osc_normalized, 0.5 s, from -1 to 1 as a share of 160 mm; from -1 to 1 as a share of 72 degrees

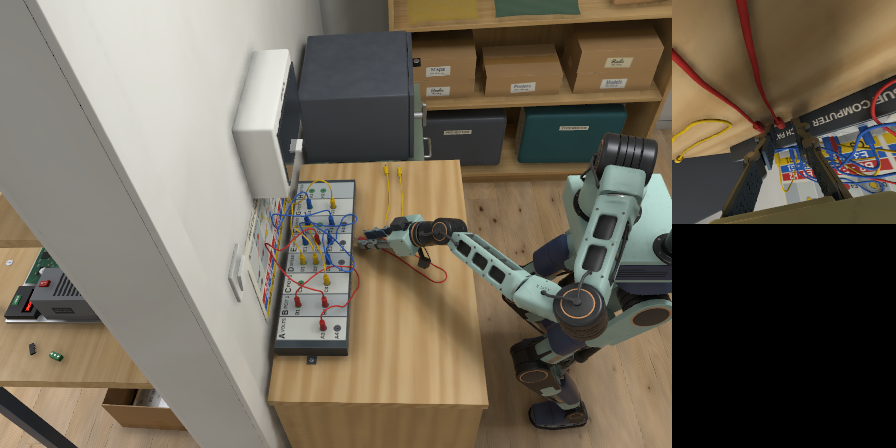R 603 -42 789, 72 -39 -57, 48 88 1, 28. Base. Camera 506 942 2005, 12 -65 -75, -99 -7 -10

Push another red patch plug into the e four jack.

[0.000, -0.001, -0.031, -0.002, 0.002, 0.003, 0.60, 0.000, 0.000, 0.000]
